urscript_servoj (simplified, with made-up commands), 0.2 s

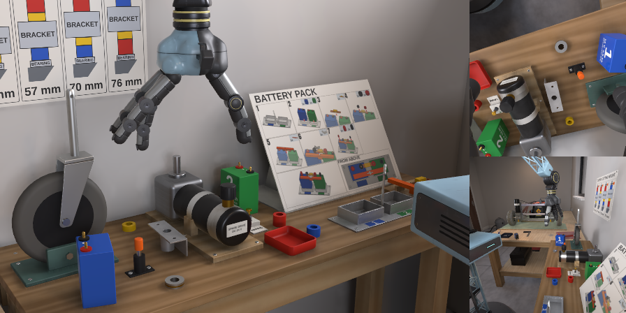R joints -31 23 29 106 -14 55 -18, 419 500 1040, 0 0 -100, 11 99 0, 152, tips 0 -89 176, 30 124 157, 0 86 179, -30 125 157. Torso joints 468. Camera -509 786 1286, 89 -35 -28, -36 -93 1
servoj([-0.5452, 0.4093, 0.5047, 1.8425, -0.2393, 0.9515, -0.3061])
rq_move(1)
set_thumb([0.000, -0.089, 0.176])
set_index([0.030, 0.124, 0.157])
set_middle([0.000, 0.086, 0.179])
set_ring([-0.030, 0.125, 0.157])
set_torso([0.468])

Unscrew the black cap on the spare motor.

servoj([-0.5692, 0.4045, 0.4229, 1.8602, -0.2041, 0.9214, -0.0434])
rq_move(31)
set_thumb([0.000, -0.079, 0.175])
set_middle([0.000, 0.076, 0.178])
set_ring([-0.030, 0.124, 0.157])
